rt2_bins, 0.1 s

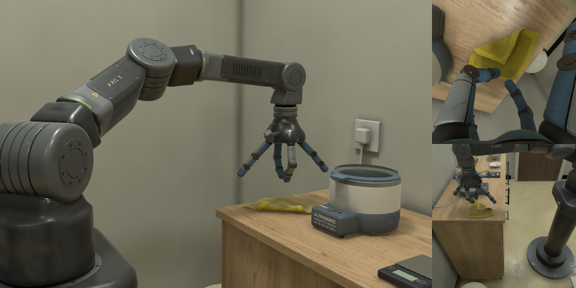R 628 179 881, 1 0 -100, 30 95 0, 16, tips 0 -19 144, 113 0 130, 0 13 142, -113 0 130. Camera -87 -696 1148, 50 85 -16, 86 -51 0

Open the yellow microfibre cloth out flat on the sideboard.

0 128 128 128 128 128 128 204 128 128 128 128 128 128 128 128 128 128 128 128
